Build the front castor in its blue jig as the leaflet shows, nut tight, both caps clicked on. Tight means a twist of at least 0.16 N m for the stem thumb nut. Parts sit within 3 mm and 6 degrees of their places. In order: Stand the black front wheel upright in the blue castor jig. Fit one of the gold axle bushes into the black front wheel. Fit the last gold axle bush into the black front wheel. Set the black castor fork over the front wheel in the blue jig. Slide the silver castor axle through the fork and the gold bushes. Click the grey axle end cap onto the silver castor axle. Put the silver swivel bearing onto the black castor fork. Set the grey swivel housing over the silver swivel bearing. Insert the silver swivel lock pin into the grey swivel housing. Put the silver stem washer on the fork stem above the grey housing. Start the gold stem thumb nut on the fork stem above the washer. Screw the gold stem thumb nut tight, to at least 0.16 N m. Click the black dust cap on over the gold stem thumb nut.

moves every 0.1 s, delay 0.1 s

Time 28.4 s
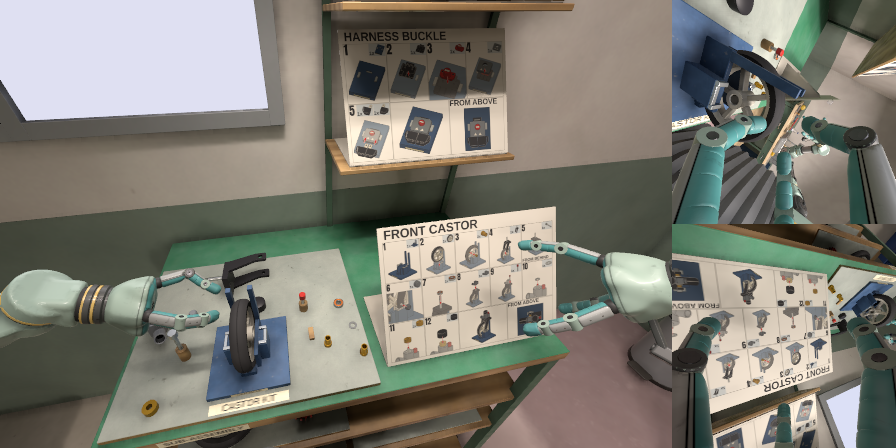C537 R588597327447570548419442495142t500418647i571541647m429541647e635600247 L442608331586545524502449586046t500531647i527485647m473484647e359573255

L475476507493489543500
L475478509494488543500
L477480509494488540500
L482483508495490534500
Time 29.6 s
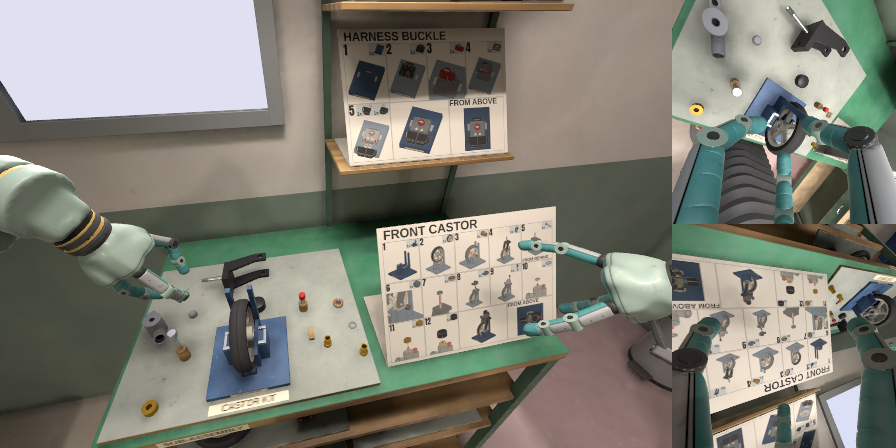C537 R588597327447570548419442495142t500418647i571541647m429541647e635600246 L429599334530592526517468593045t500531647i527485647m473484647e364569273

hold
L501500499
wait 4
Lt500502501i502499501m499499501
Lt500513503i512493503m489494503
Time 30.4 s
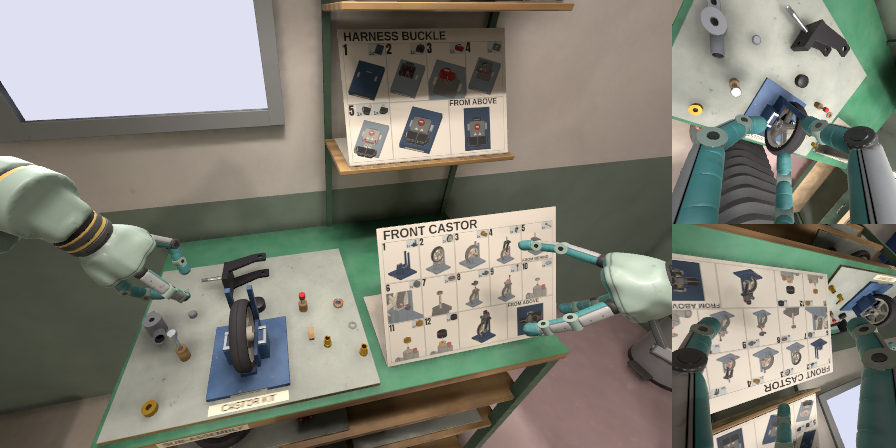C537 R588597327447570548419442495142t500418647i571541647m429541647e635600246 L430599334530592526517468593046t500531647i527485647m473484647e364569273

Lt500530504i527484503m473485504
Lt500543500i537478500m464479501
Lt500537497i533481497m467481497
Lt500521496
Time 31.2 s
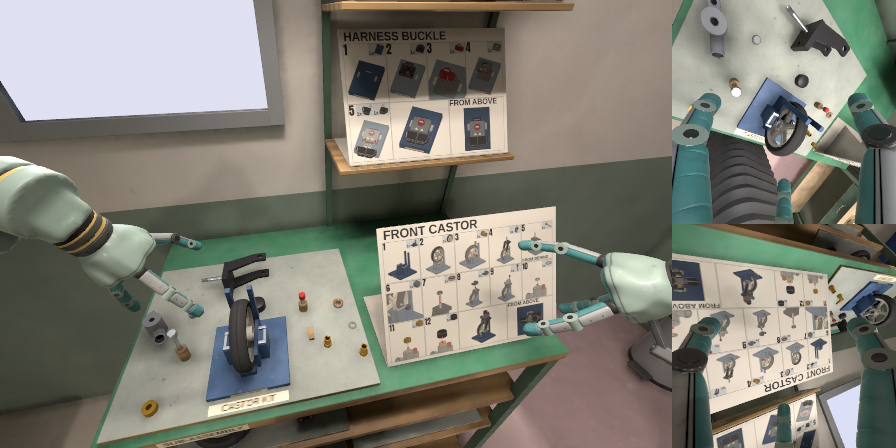C537 R588597327447570548419442495142t500418647i571541647m429541647e635600246 L430599334530592526517468593142t500583646i571459647m430459647e364569273

L506501499500501501500t500488500i494504500m506503500
L518506500500504503500t500487500i490506500m511506500
L534511501499507505500t500489500i491505500m510506500
L550512502498510507500t500493499i491505499m509506499
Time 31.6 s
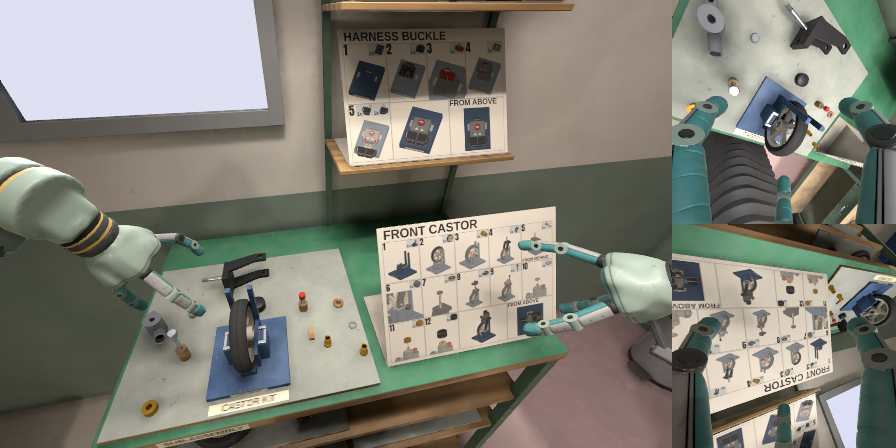C537 R588597327447570548419442495142t500418647i571541647m429541647e635600247 L434601335529592525520469593125t500570647i562464647m439465647e367570277

L562511503497512508500t500494500i491505500m509506500
L569509503497513509500t500495500i491505500m510506500
L571508503497513509500t500494500i490505500m511506500
L572507503498513509500t500493500i491505500m510506500
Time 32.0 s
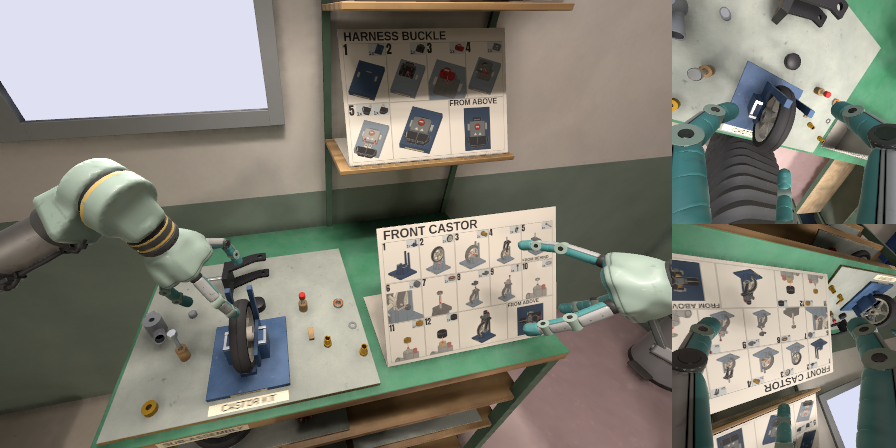C537 R588597327447570548419442495142t500418647i571541647m429541647e635600246 L453605336523596518535474590103t500563647i551470647m451472647e380572296

L571508503498513509500t500492500i491505500m510506500
L570510503497514509500t500492500i490506500m511506497
L568516503497514510500t500492500i490506497m510506493
L565525503496515510500t500492500i490506493m510506489
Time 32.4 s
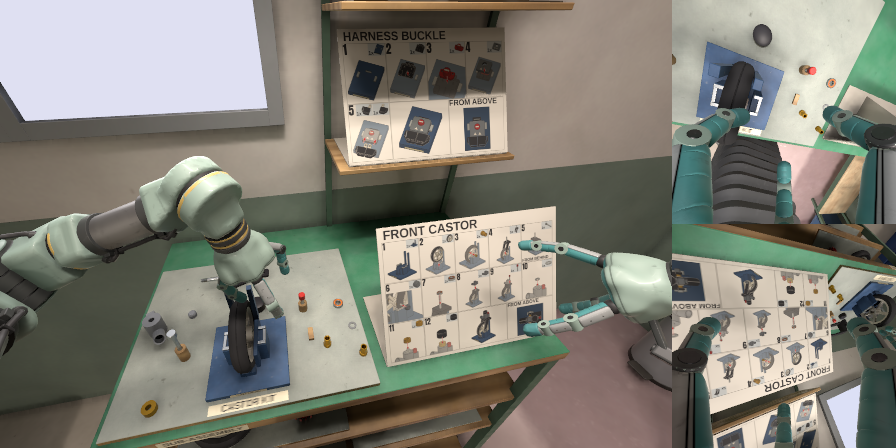C537 R588597327447570548419442495142t500418647i571541647m429541647e635600246 L474608337516598512549481585077t500553647i539477646m464479644e400571312

L558536502496515509500t500492500i490506488m511506489
L548547501496516509500t500488494i490506489m510505493
L536555501496515508500t500488491i491506493m509505497e546527512
L527560501496515507500t500489489i491505497m506503499e539529507
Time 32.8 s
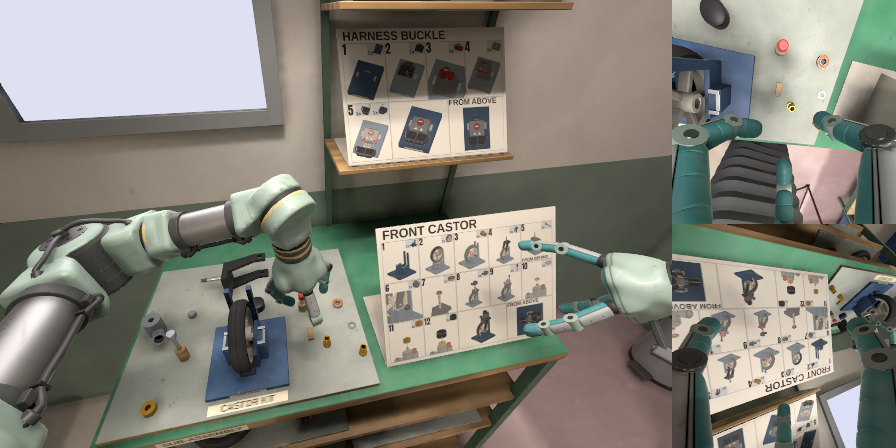C537 R587597327447570548419442495142t500418647i571541647m429541647e634600246 L490621337507600506564491576049t500539642i527485634m476486633e418574320

L519559500496513506500t500489491i492505498m505503499e532530503
L514552500496511505500t500491494m504502499e526525501
L510539500497508504500t500493498i497502500e520519500
L506523499t500495499
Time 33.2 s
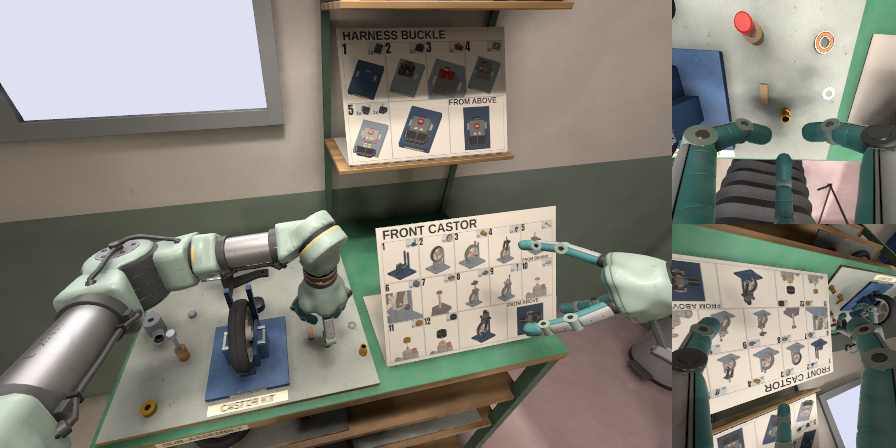C537 R587597327447570548419442495142t500418647i571541647m429541647e634600246 L496638338501600500574499568031t500527633i519489632m481489632e427582321

Lt500495500i499500500
Lt500495500
L499500499t500496499i497501498m502501499
Lt500498500i499500500m500500501
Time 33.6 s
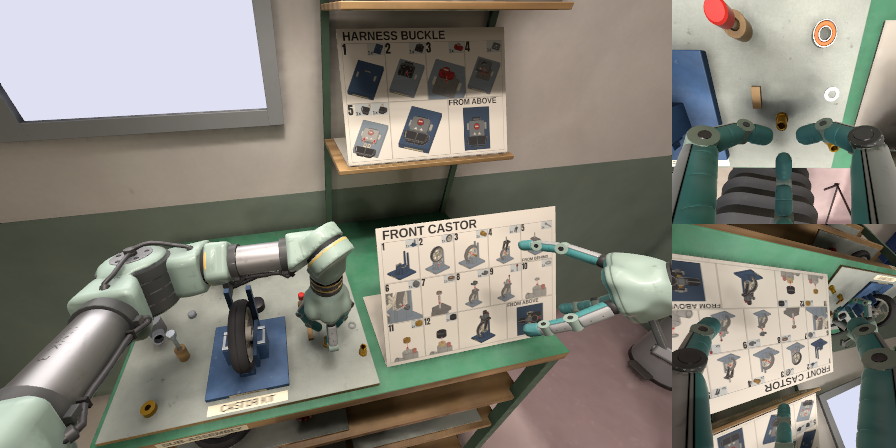C537 R587597327447570548419442495142t500418647i571541647m429541647e634600246 L497641338500600500575500566026t500521632i518489632m482489632e428583321

Li500500501
Li501500501m499500501
hold
L498498499
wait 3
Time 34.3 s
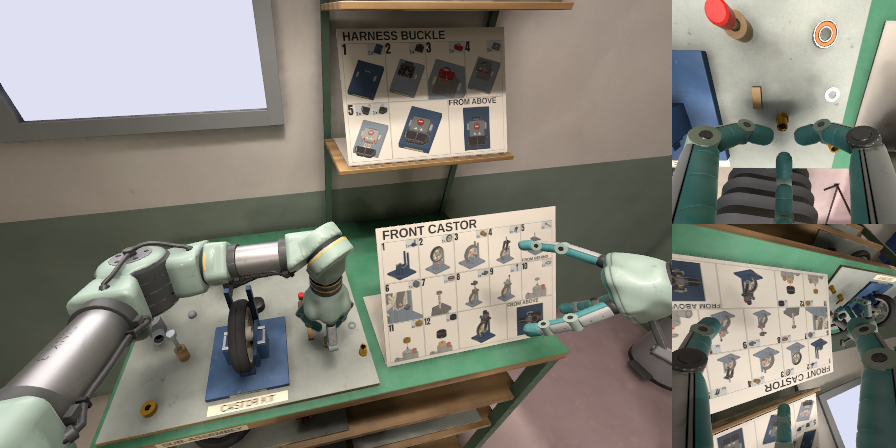C537 R587597327447570548419442495142t500418647i571541647m429541647e634600246 L496641338500600500575500566025t500521633i518490633m482490633e428583321

L498509500
L497519500
L497526500
L498524500
L498516499500501500500
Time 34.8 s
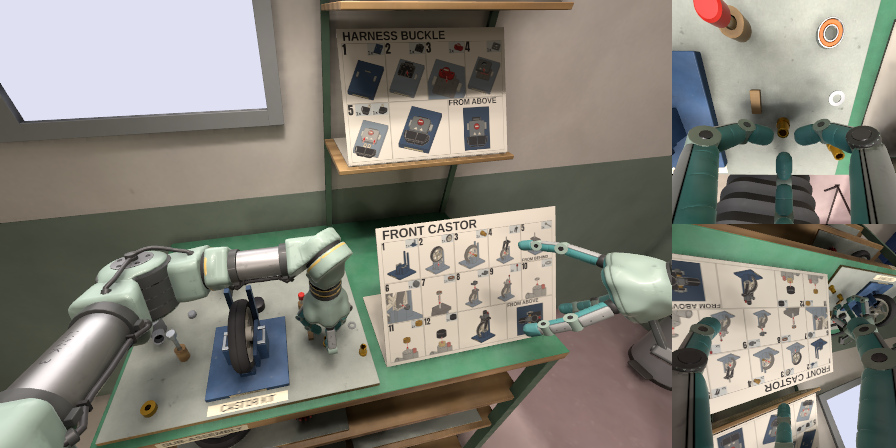C537 R587597327447570548419442495142t500418647i571541647m429541647e634600246 L496646338500600500575500566025t500521633i518490633m482490633e428587320

L499508499
hold
hold
hold
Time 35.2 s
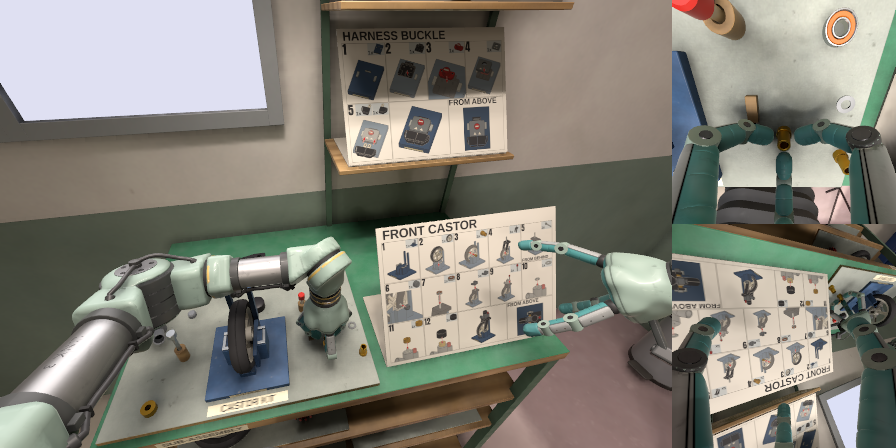C537 R587597327447570548419442495142t500418647i571541647m429541647e634600246 L496650338500600500575500566025t500521633i518490633m482490633e428588319

hold
Rt500508500i493496500m507496500 Lt500495500i495503500m505503500
Rt500512500i490494500m510494500
Rt500511500i490494500m510494500 Lt500495500m505503500
Rt500508499i491495499m509495499 Lt500496500i495503499m505503499
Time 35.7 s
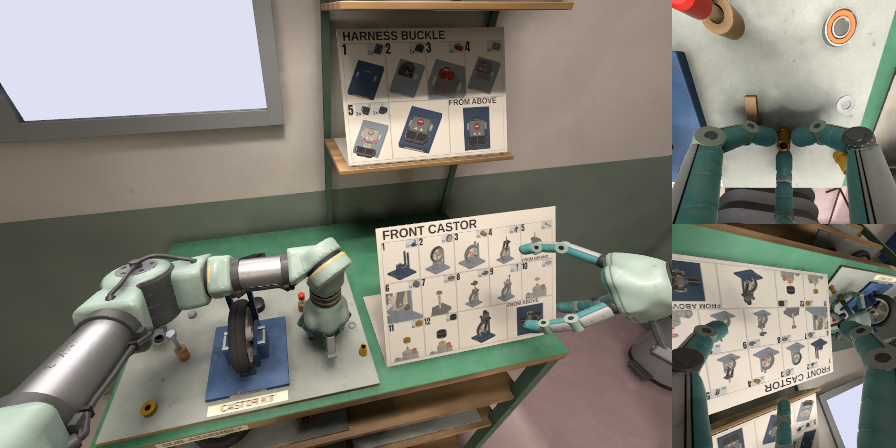C537 R587597327447570548419442495125t500429647i561535647m439535647e634600246 L496650338500600500575500566016t500516633i514492633m486492633e428588319

Rt500506500i491495500m509495500 Lt500496500i495503500m505503500
Rt500505500i491495500m509495500 Lt500496500m505503500
Rt500506500i490494500m510494500 Lt500500499i498501498m502501498
Rt500507500i490494500m510494500 Lt500497497i495503495m506503495
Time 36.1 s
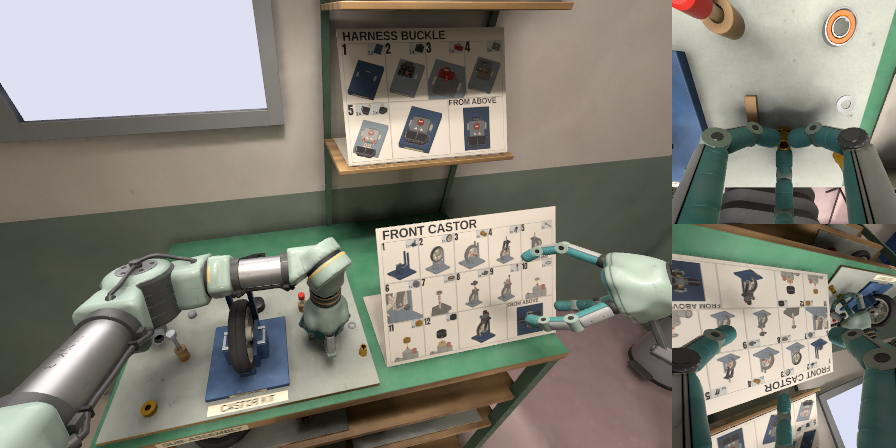C537 R587597327447570548419442495103t500437647i550529647m450529647e634600246 L496649338500600500575500566010t500513633i511494634m489494634e428588319

Rt500508500i490494500m510494500 Lt500495495i491505492m509505492
Rt500508500i490494498m510494498 Lt500494496
Rt500508500i490494494m510494494 Li492504495
Rt500508500i490494490m510494490
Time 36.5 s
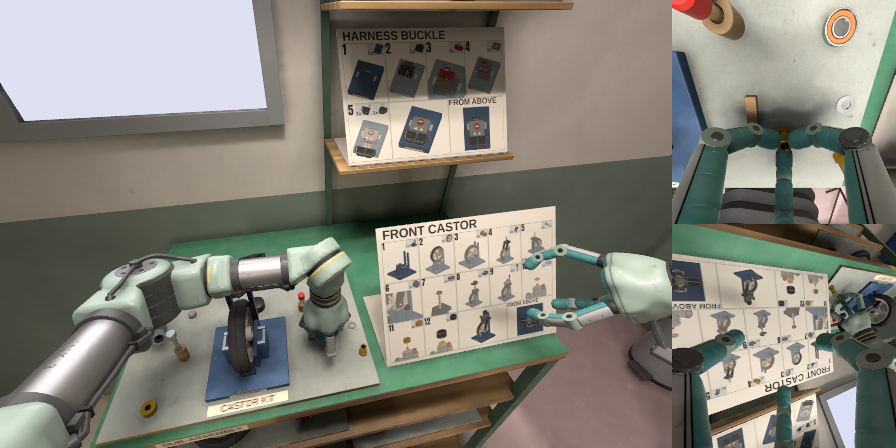C537 R587597327447570548419442495077t500447647i537521645m463521645e634600246 L496650338500600500575500566009t500513632i511494632m489494632e428588319

Rt500509500i489494488m511494488
Rt500512495i490494492m510494492
Rt500512491i490495496m510495496
Rt500512488i491495499m509495499 L499499499
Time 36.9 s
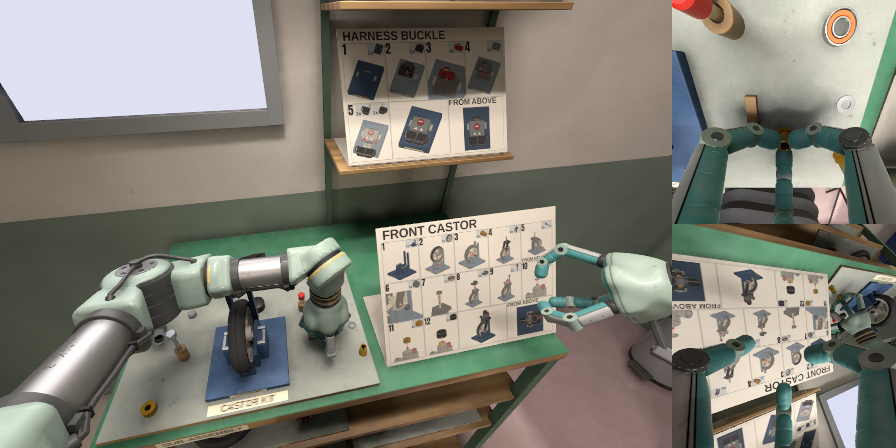C537 R587597327447570548419442495048t500461642i525514634m475514634e634600246 L496650338500600500575500566009t500513632i511494632m489494632e428588319

Rt500512490i495497499m505497499
Rt500509494i497498499m503498499
Rt500507498
Rt500505500
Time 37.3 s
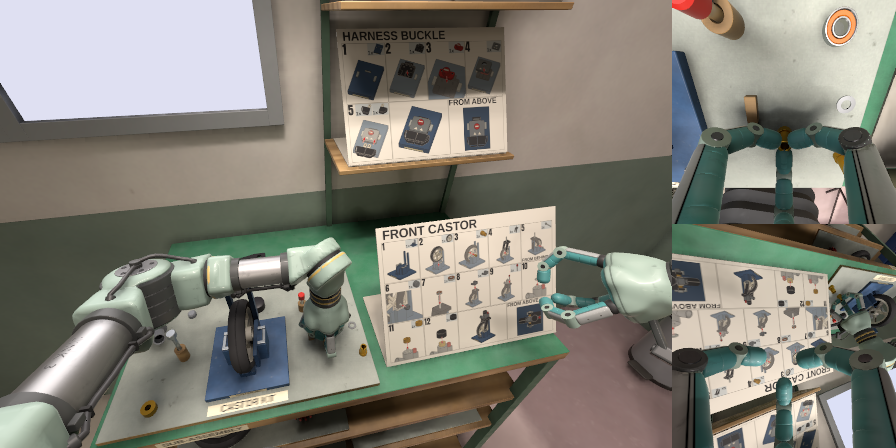C537 R587597327447570548419442495031t500473633i519511633m481511633e634600246 L496650338500600500575500566009t500513632i511494632m489494632e428589319

Rt500505500
hold
Rt500504498i497498498m503498498
Rt500499500i499500500m501500500
Rt500501499i497498499m503498499
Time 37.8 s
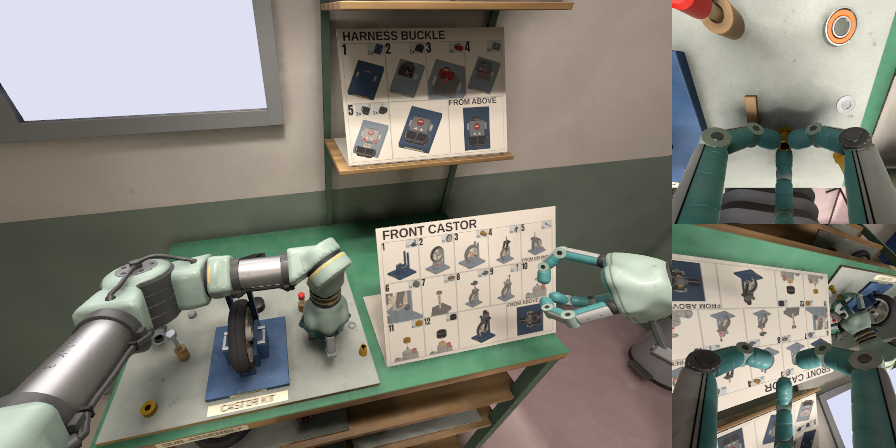C537 R587597327447570548419442495025t500478632i518510632m482510632e634600246 L496650338500600500575500566009t500513632i511494632m489494632e428589319

Rt500500501i501501501m499501501
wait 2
R491499498498500503500 L499495499
R476500497494501507500 L499489499
R459501496490502513500 L498477498500498497500
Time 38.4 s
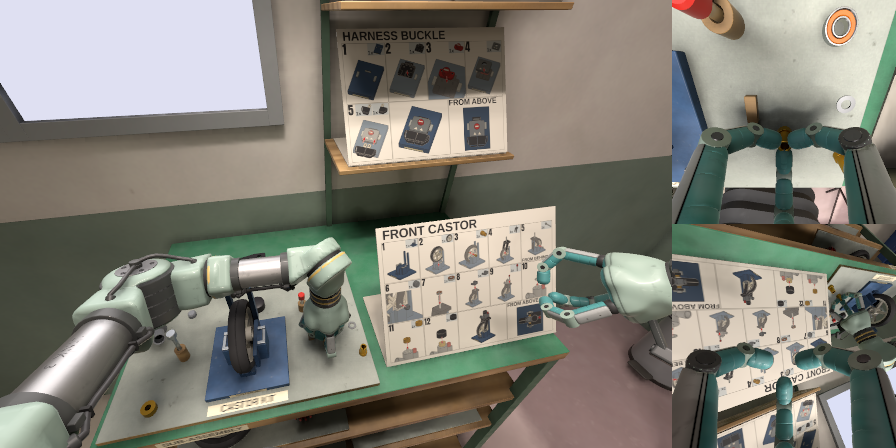C537 R585597327445569547420440496026t500479633i518511632m482511632e634600247 L496649338500600500575500566009t500513632i511494632m489494632e428588320

R444502496486503518500 L495465497500495492500
R434502495483503522500 L491453495498490484500
R428502494481502523500 L486444493497484473500e449509480
R426502494480502523500e456537537 L483438491495479465500i493504495m508506494e439522469
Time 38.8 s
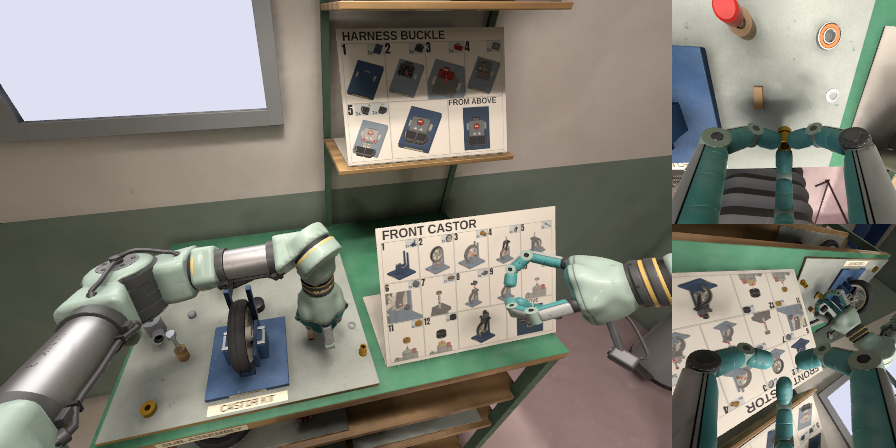C537 R567598326433564538434425509026t500479633i518511632m482511632e626609256 L495637337513599499569491572009t500513632i511494632m489494632e419586318

R426502494479501522500e451538536 L480436489495476459500
R426503494478501522500 L478435489494474457500
R426503494477500521500 L477436488494474457500
R426503494476500520500 L476440486493474456500
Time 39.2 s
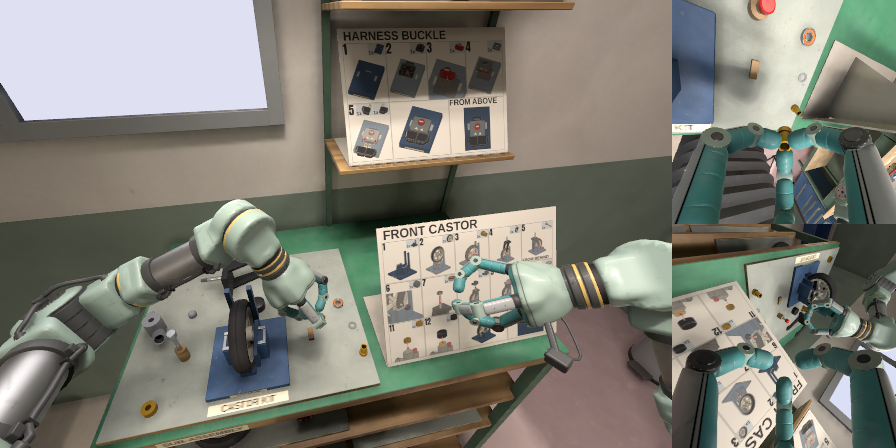C537 R545599324419553526454416528026t500479633i518511632m482511632e611620266 L491617334554584503540472587009t500513632i511494632m489495632e401596305

R427503494476499520500 L473445484492475456500
R427503494476499519500 L467456480490477455500e461548424
R427503494475498519500 L460469475488480454500e457541410
R427503494475497518500 L454484470485484454500e454532397
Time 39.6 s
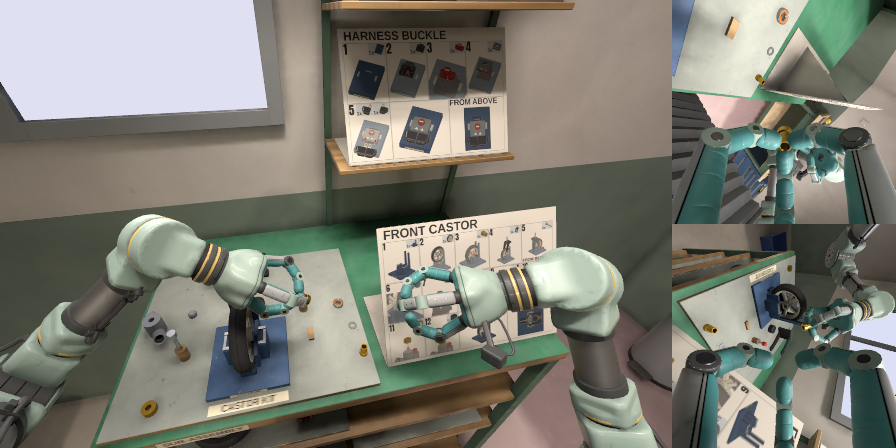C537 R522600322409540513471418550026t500479633i518511632m482511632e592630272 L483602329584552513503471596009t500513632i511494632m489495632e388609284

R428504494475496517500 L450497468484488455500e458522392
R428504494475496516500 L451506470484491458500e472518400
R429504495475495515500 L457511475486493464500
R429504495474494514500 L466511482489495472500
